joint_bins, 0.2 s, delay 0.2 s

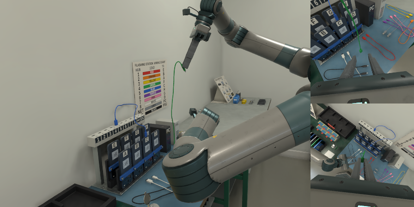R joints 113 21 -75 101 -84 93 -126, 589 5 515, 36 21 -91, 49 -87 0, 12. L joints 64 42 -82 128 -143 67 -127, 584 68 140, 53 -39 -75, -60 -80 0, 46. Torso joints 702. Base. Camera 221 917 566, 49 -85 -21, -87 -49 -5

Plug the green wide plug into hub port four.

128 128 128 128 128 128 128 0 123 110 128 108 120 147 151 92 128 128 128 128
